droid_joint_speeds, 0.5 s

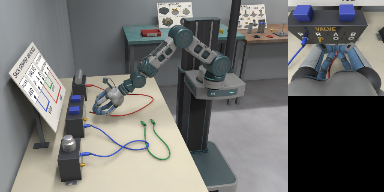R joints 14 66 46 94 8 -14 142, 285 -673 62, 1 -82 -58, -71 40 -58, 9, tips 0 -8 156, 9 0 157, 0 20 156, -16 0 155. Torso joints 590. Base. Camera 1520 -609 747, -88 13 -45, 14 99 0

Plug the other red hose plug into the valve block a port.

[0.19, -0.15, 0.01, -0.19, -0.12, 0.35, -0.12, 1.00, 0.000, 0.000, 0.000, 0.000, 0.000, 0.000, 0.000, 0.000, 0.000, 0.000, 0.000, 0.000, 0.000, 0.000, 0.000, 0.000]
